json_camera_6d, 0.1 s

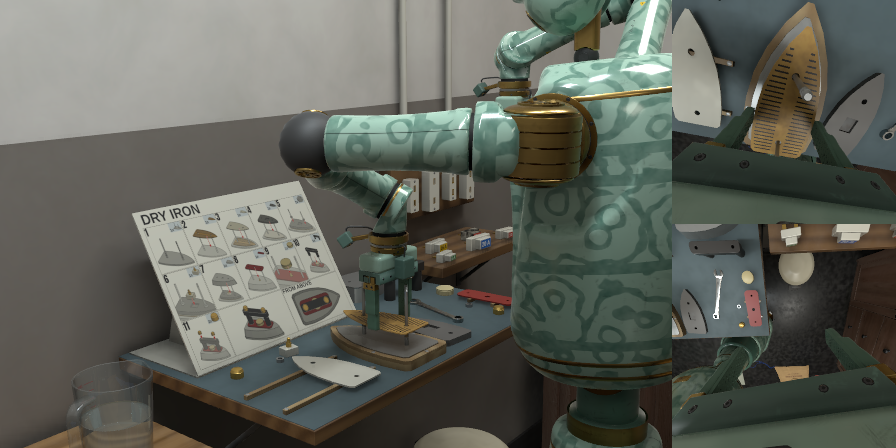R 382 -155 1750, 3 98 20, 50 -19 84, 110. L 94 165 1444, 2 98 20, 65 -17 74, 80. Base. Camera 525, -3 -98 -21
{"right": {"position": [0.382, -0.155, 1.750], "rotation": [-0.865, -0.078, 0.496, 0.501, -0.192, 0.844], "gripper": 0.110}, "left": {"position": [0.094, 0.165, 1.444], "rotation": [-0.756, -0.118, 0.644, 0.654, -0.169, 0.738], "gripper": 0.080}, "base": [0.000, 0.000, 0.000]}

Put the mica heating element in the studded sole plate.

{"right": {"position": [0.383, -0.155, 1.750], "rotation": [-0.865, -0.078, 0.496, 0.501, -0.191, 0.844], "gripper": 0.110}, "left": {"position": [0.094, 0.169, 1.445], "rotation": [-0.756, -0.118, 0.644, 0.654, -0.169, 0.738], "gripper": 0.075}, "base": [0.000, 0.000, 0.000]}
